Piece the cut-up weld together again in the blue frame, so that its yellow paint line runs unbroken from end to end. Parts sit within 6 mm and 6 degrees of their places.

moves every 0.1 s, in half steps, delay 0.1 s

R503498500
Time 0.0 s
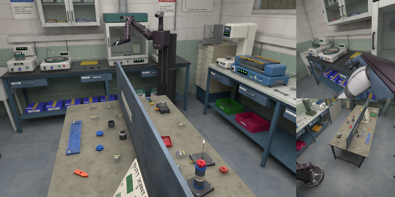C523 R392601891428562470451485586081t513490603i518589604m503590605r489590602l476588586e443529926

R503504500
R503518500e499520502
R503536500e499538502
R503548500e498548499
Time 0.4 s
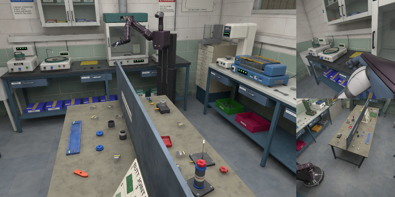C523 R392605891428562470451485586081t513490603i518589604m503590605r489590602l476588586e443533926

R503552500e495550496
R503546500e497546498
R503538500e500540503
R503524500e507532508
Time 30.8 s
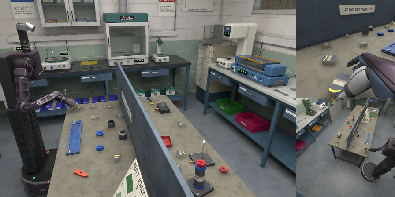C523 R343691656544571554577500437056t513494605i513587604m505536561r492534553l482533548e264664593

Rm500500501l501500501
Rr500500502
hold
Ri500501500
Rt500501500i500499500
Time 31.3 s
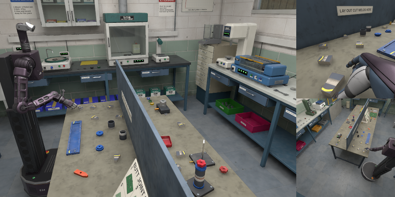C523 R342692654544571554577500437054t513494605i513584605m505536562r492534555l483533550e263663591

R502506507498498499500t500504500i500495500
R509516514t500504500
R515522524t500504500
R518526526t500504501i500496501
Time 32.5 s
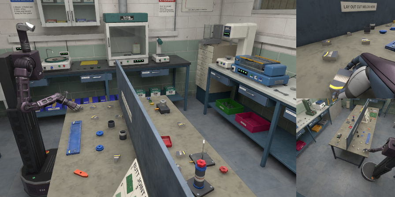C523 R346698660544571554578499437038t513503605i513571605m506536562r492534555l482533550e266666598

Rt501521498i502479497l501500498
Rm500500497r500500497l501500498
Rt501521497i501479496m500500497l501501498
Rr500500498
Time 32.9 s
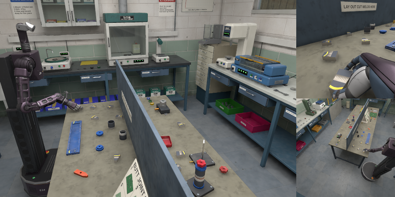C523 R346698660544571554578499437033t513506605i513567605m505536559r492533552l483533547e266666597

Rm500500497r500500498l500500498
Rr500500498l500500498
hold
Rm500500498r500500498l500500498
hold
R500502503
Rt501521498m500501498r500501499l500501499
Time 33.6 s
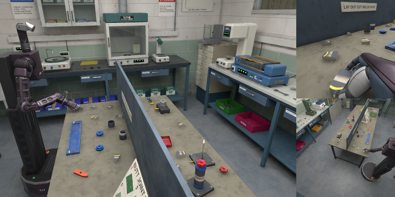C523 R346698660544571554578499437033t513506604i512567605m505537554r492534548l482534543e266666598

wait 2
R502490501
R502474501r500501499l500501499
R500452503499498502500e514496488
R502434504500494500500
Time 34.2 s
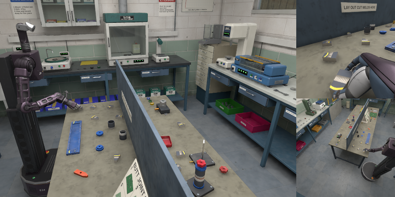C523 R346695659544571554578499437033t512506604i512567605m505538553r492535548l482535543e267666597

R506420509502484501500
R506418515502472501500
R507438518500466500500
R505466516500468500500e548480463
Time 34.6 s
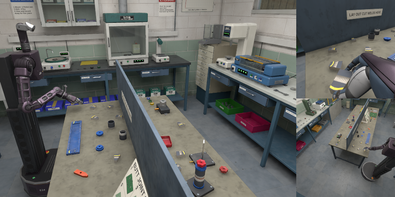C523 R346680661536572560586500449033t512506604i512567605m505538553r492535547l482535542e275663591

R505488514500476500500
R503498510502484501500
R501500506500492500500
hold
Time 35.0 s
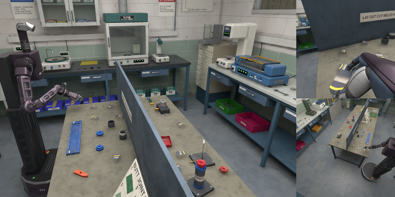C523 R347677664526572565593501462033t512506604i512567605m505538553r492535547l482535542e280661587

hold
hold
B499499500
B499494503
B498486506
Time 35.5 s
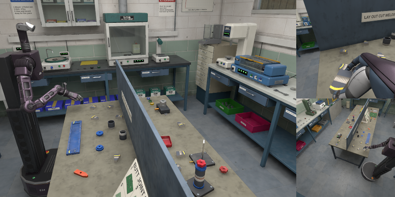C523 R347677664526572565593501463033t512506604i512567605m505538553r492535547l482535542e280661586

B498479510
R501500496 B497471513
B497465516
B496459519
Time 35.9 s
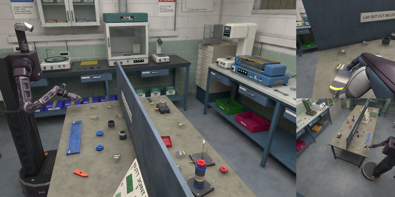C523 R347677657524572565594500466033t512506604i512567605m505538553r492535547l482535542e283661576

B496455521
B495449524
B495444526
B495442527
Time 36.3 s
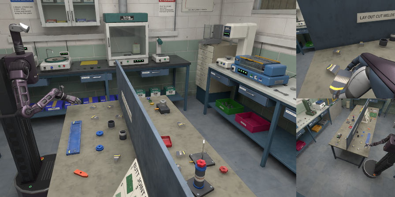C523 R348677643519572567596500472033t512506604i512567605m505538553r492535547l482535542e290661557

B494439528
B494436530
B494436530
B495437530
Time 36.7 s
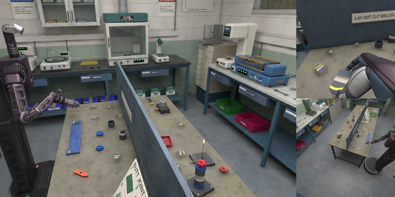C523 R350677625513572568598500481033t512506604i512567605m505538553r492535547l482535542e300661534

B495437530
B495439529
B494441527
B495444526
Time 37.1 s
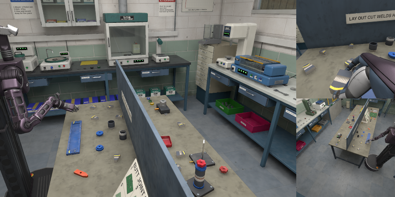C523 R355677607507572569599501489033t512506604i512567605m505538553r492535547l482535542e312661513

Rt500521498r499501500 B495448524
B496453522
B496458519
B496464517
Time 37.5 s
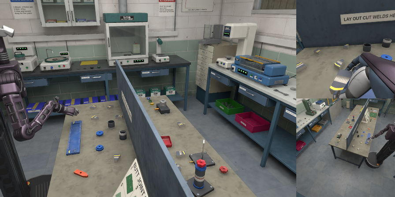C523 R359677593502572570600501496033t510506604i512567605m505538553r491536547l482535542e323661497

B497471514
B498477511
Rt503521498 B498485507
B499492503
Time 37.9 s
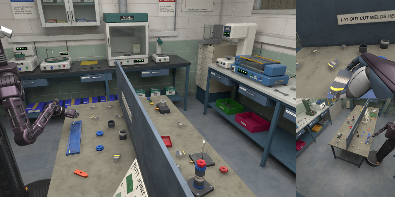C523 R362677586499572570600501500033t510506604i512567605m505538553r491536547l481535542e329661490

hold
hold
hold
hold
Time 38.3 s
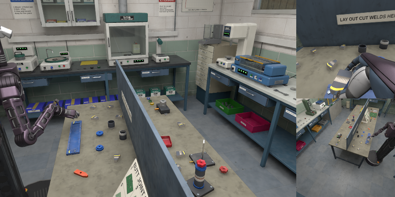C523 R362677585499572570600500500033t511506604i512567605m505538553r491536547l481535542e329661489

hold
R500500500502494501500
R500500503502488504500
R502506504502482507500
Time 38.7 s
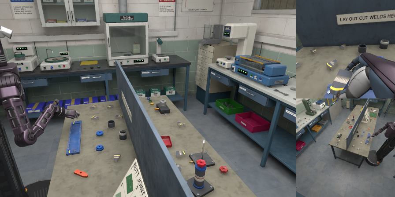C523 R362677585497571570600501503033t511506604i512567605m505538553r491536547l481535542e331660488

R502512504502478507500
R502528504502474507500
R502538504502476507500
R500546503502482507500
